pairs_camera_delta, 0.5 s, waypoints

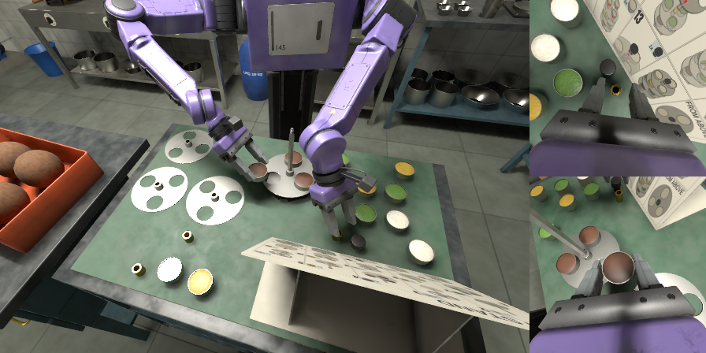R -22 -22 666, 63 72 29, -52 68 -52, 54. L 183 113 583, 32 86 40, -83 45 -32, 44. Camera 613, -5 -63 -78

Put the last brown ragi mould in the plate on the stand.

R: position x=+42 y=-12 z=+25 rotation rx=-0.2 ry=-3.4 rz=-4.2 grip=-10 | L: position x=-1 y=+0 z=+0 rotation rx=-0.1 ry=+0.0 rz=+0.1
